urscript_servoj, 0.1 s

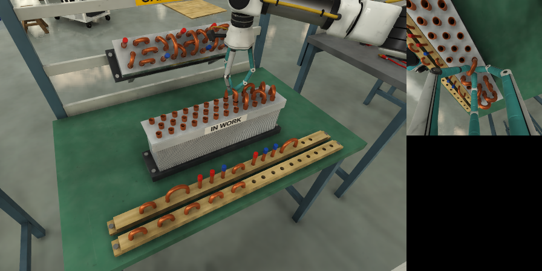R joints 63 44 -65 95 70 -96 106, 616 -265 196, 1 0 -100, 50 -87 1, 12, tips 0 -18 200, 8 5 199, -8 5 199. Torso joints 442. Base. Camera 85 134 620, 62 -34 -70, -46 -89 2
servoj([1.1061, 0.7622, -1.1411, 1.6565, 1.2273, -1.6831, 1.8484])
rq_move(238)
set_thumb([0.000, -0.018, 0.200])
set_index([0.008, 0.005, 0.199])
set_middle([-0.008, 0.005, 0.199])
set_torso([0.442])
set_base([0.000, 0.000, 0.0000])

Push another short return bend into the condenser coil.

servoj([1.0958, 0.7600, -1.1452, 1.6522, 1.2178, -1.6716, 1.8453])
rq_move(241)
set_thumb([0.000, -0.015, 0.198])
set_index([0.008, 0.003, 0.199])
set_middle([-0.008, 0.004, 0.199])
